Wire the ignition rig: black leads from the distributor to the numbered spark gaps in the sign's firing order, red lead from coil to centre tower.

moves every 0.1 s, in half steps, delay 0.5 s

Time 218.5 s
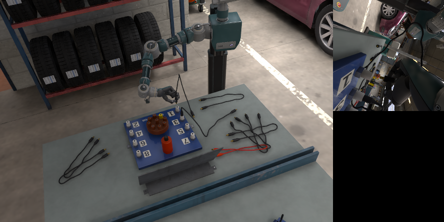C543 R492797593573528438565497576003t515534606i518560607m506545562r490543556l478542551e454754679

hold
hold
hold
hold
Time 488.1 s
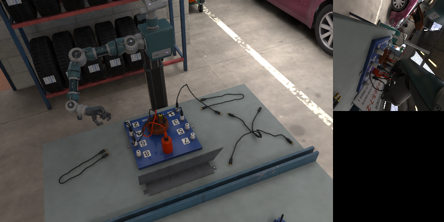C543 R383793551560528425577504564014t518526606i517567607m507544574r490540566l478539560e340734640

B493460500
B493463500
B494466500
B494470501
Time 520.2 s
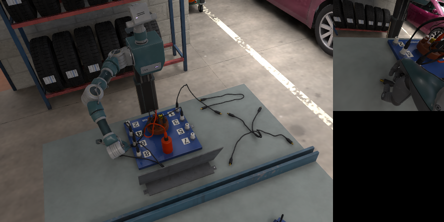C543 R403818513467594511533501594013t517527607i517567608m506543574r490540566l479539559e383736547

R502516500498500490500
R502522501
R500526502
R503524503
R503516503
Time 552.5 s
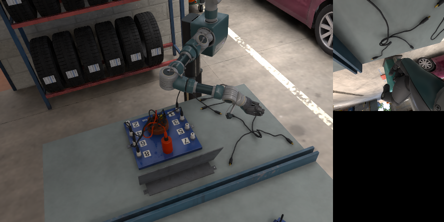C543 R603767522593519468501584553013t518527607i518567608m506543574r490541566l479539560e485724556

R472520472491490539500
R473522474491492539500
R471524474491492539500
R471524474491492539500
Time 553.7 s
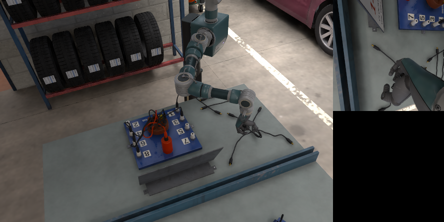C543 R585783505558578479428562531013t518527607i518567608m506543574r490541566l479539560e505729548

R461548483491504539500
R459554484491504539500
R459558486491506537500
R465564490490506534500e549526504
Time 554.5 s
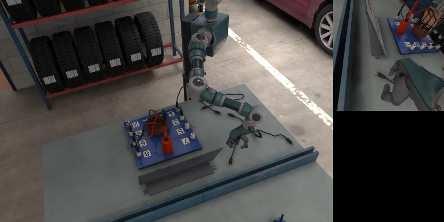C543 R567802495508595470405517528013t518527607i518567608m506543574r490541566l479539560e521735546

hold
R499498504
R499498504
hold
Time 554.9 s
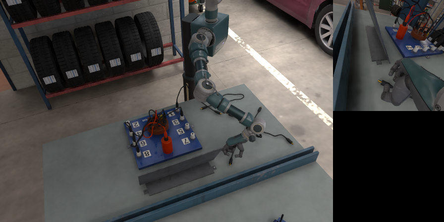C543 R561815493489593466405500531013t518527607i518567608m506543574r490541566l479539560e530740547

R502502501
R505508503502502500500
R507514502
R505516503501502498500
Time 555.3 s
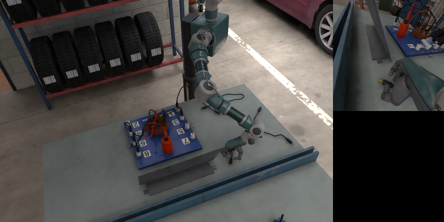C543 R560818493489593465405500531013t518527607i518567608m506543574r490541566l479539560e530742547

R502520501501502498500
R499524502
R501524504
R501520504
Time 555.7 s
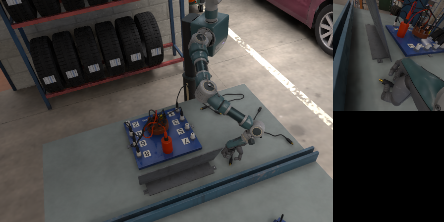C543 R560819493489593466405500531013t518527607i518567608m506543574r490541566l479539560e531742548

R497512505
R493506506
R493504504i499500501
hold
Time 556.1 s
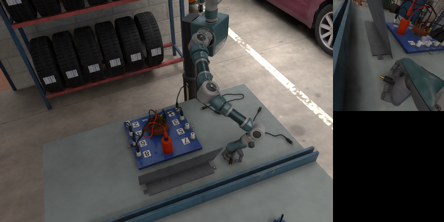C543 R561823492489594467406501533013t518527607i518567608m506543574r490541566l479539560e534745548

Rm499501503
Rt500503500i501498500
Rt500505500i501495500m500501502
Ri501494500m500500502
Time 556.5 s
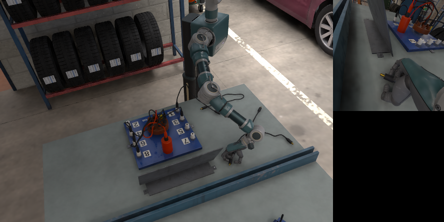C543 R561826493489594467406501533013t518527607i518567607m506543573r490541566l479539560e535746549

Ri500499500
Rt500502500m500500502
hold
Rt500502499
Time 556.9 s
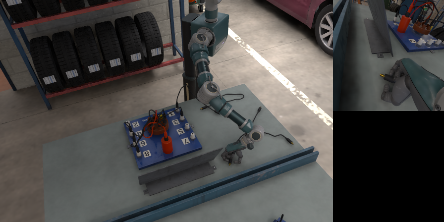C543 R560826493489594467406501533013t518527607i517567608m506543573r490541566l479539560e535746549

Rt500502499i500500499
Rt500502500
Rt500502500
hold
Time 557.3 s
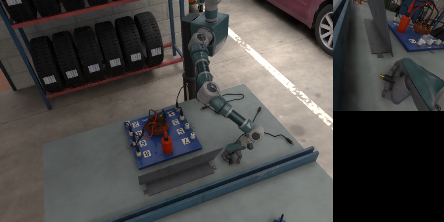C543 R560826493489594467406501533007t518532607i518565609m506543572r490541566l479539560e535746549

hold
Rt500501500
Rt500498499i500498499
Rt500505496i501491496m500501500r500500498l500500498
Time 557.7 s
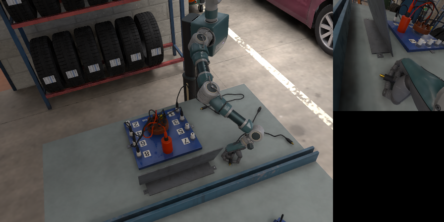C543 R560826493489594467406501533005t518534606i518566608m506543572r490541566l479539560e535746549

Rt501512493i502486493m500500497r500500497
R499500502t502515492i503484492l501500497
R499494502m500500497r500500497
R499484502m500500497r500500497l501501498
R499472502t502515492m500500497l500500498
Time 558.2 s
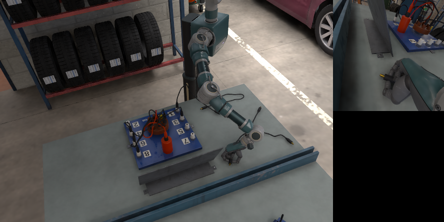C543 R560826493489594467406501533004t518535606i518565607m506543572r490541566l479539560e535746549

R499462504m500500497r500500497l500500498
R499452504
R499442502m500500497r500501497l500501498
R499442502
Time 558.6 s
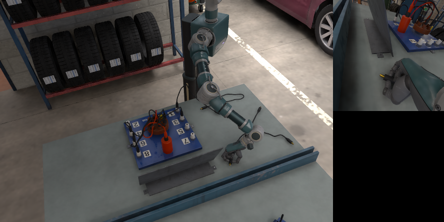C543 R560826493489594467406501533001t518536605i518562606m506543569r490541562l479540556e534746549

R499450502
R499470502m500501499r500501498l500501498
R500486502
hold
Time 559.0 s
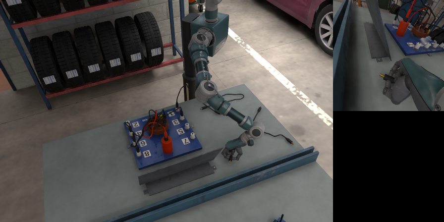C543 R560818493490594467405501533001t518537605i518562606m506544565r490540559l479540554e531743548

Rm500501500r499501499
hold
R499496504
R499484504e504486501
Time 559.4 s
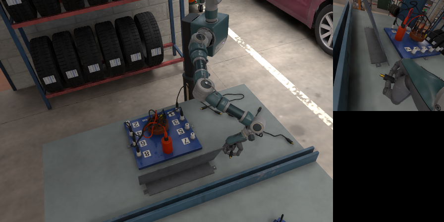C543 R560810493490594467405501533001t518537605i518562606m506544563r490542557l478541552e528738547

R499466502e504468501
R499448502e504454499
R499442504e500452500
R499444504e502454500
R499450504e504454501
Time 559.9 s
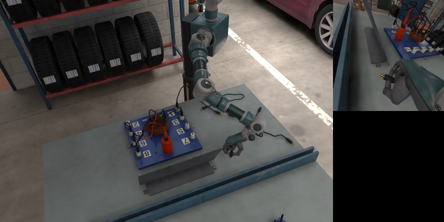C543 R560810493489594467405501533002t518537605i518562606m506545563r490543556l478542551e528738546

R499452502e506454500
R500456502e506456500
R499470504e509466502
R499486504
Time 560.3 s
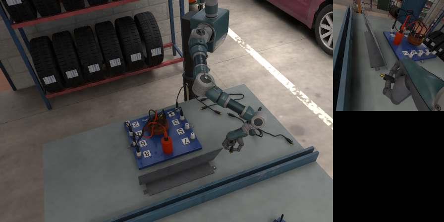C543 R560800493490594467405501533002t518537605i518562606m506545563r490543556l478542551e528730546

hold
hold
hold
hold
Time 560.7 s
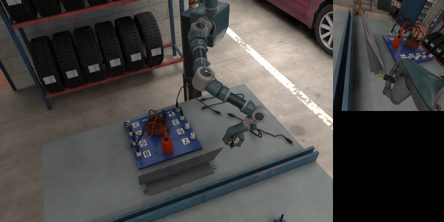C543 R560791493489594467405501533002t518537605i518562606m506545563r490543556l478542551e528720546

hold
B498505500
B493516500
B487531500
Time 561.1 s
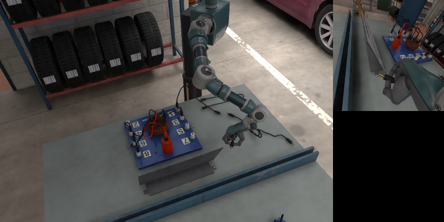C543 R560790493489594467405501533002t518537605i518562606m506545563r490543556l478542551e528718547

B481545500
B477555501
B475560501
B475559501
B477555500
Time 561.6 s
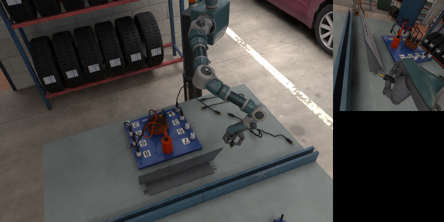C543 R561791495489594468406501533002t518537605i518562606m506545563r490543556l478542551e529718549

B480547500
R498502499 B485537500
B491523500
B496510500
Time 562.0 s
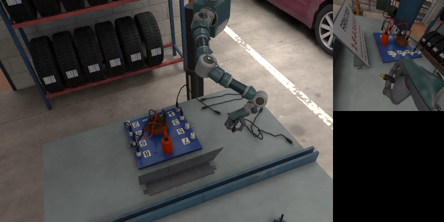C543 R567789520490594467405501532002t518537605i518562606m506545563r490543556l478542551e533718570

hold
Rt501514491i503486494
hold
hold
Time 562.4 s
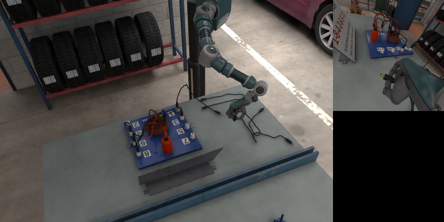C543 R571790539490594467405501532001t519537605i518562606m506545563r490543556l478542551e539718591

hold
hold
hold
hold
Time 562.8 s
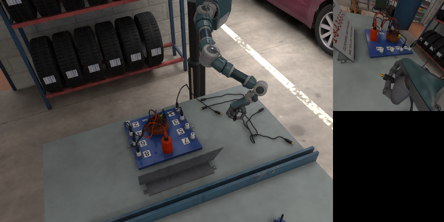C543 R571791539490594467405501533002t519537605i519562607m506545563r490543556l478542551e540718594

hold
hold
R490496502502494501500
R482496501507488504500
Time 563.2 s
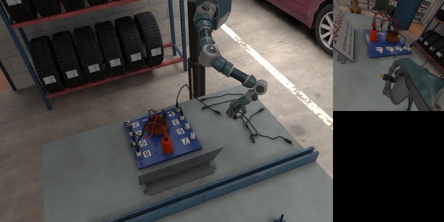C543 R571790540490594467405501533002t518537605i521562607m506545563r490543556l478542551e539718594

R473498499512480507500
R471502499515474509500
R467504498519470512500
R465506501522470513500t502515490
R465506501522470513500
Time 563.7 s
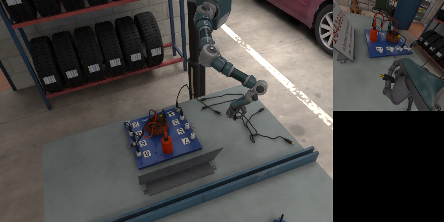C543 R571790540490594468405500531002t518537605i521562607m506545563r490543556l478542551e539718594

R465504501522470513500
R464504503522470515500
R464502503523472517500
R464502505525474516500
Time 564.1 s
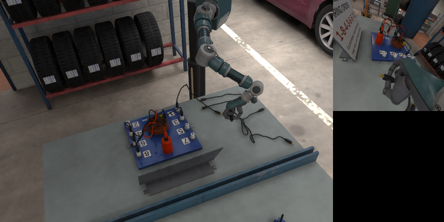C543 R565791539489596475401492515002t518537605i521562607m506545563r490543556l478542551e535717594

R466500505525474518500
R464500505525476518500
R467502506527476518500
R467500506527478518500
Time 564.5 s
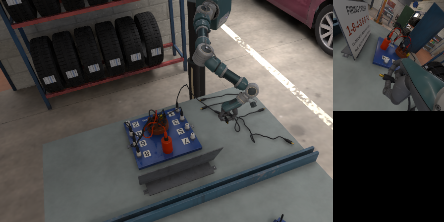C543 R558792539484598488402483492001t519537605i521562607m506545563r490543556l478542551e531716594

R467500506527480518500
R467500508530480519500
R465502509530482519500
R466500511530482519500
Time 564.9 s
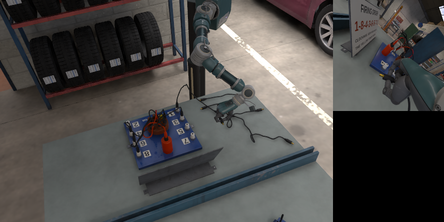C543 R551793540473596501408474470001t519537605i521562607m506545563r490543556l478542551e529715594

R466500511532484519500
R466500511532484519500
R466502511532486519500
R464500513532488519500
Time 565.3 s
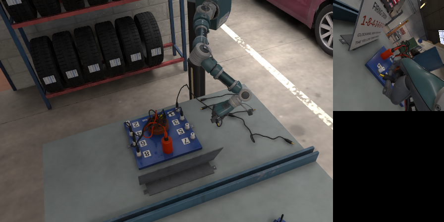C543 R543793541460591514417471452001t519537605i521562607m506545563r490543556l478542551e528715594

R462500514534488518500
R460500514534488518500t503515490
R458500515534490518500
R457500517534492520500
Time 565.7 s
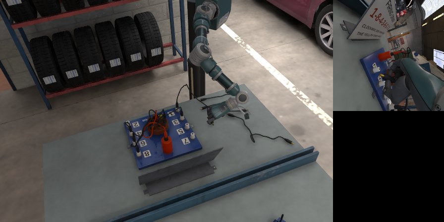C543 R536793543446580528428473436001t519537605i521562607m506545563r490543556l478542551e528716594

R453502518535492518500
R444504523535494518500
R437508526533494516500
R432514534529496515500
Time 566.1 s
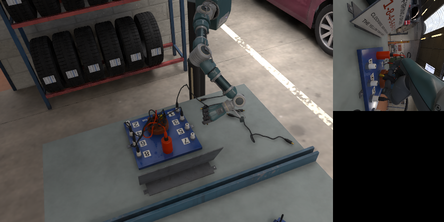C543 R528793546434564539437481425001t519537605i521562607m506545563r490543556l478542551e528717594

R435520537521498511500
R446518532512498505500
R461516526
R479508516
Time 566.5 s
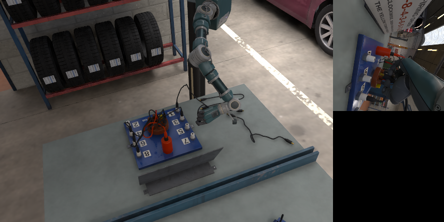C543 R518794549425545549443493418001t521537605i521562608m506545563r490543556l478542551e527718595

hold
hold
hold
hold
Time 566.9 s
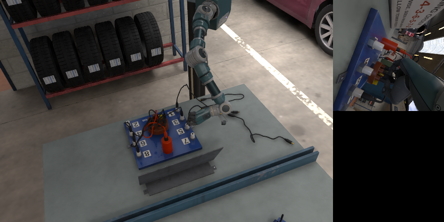C543 R505797555421530553445501416001t521537605i521562608m506545563r490543556l478542551e522720596

R500504502505500503500
R500508502508500506500
R500512502508500508500
R499510502506500509500
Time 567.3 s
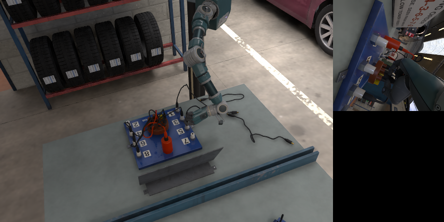C543 R503798557420530552445501416001t521537605i521562608m506545563r490543556l478542551e520720596

R499510502505500505500
R499508502
R499508504
R499508504
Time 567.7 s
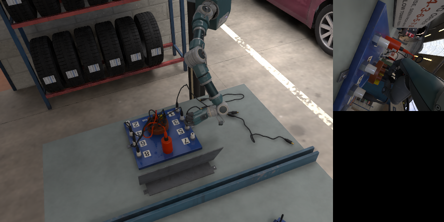C543 R503799557420527553445503416001t521537605i521562608m506545563r490543556l478542551e522721596

R501506504
hold
hold
Rt501514491i500485491
